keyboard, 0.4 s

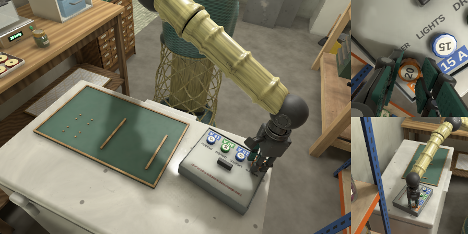R 305 615 389, 1 100 0, 1 0 100, 29. Base. Camera 694, 5 73 68, 100 -7 0

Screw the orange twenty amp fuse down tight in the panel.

> e1 z12
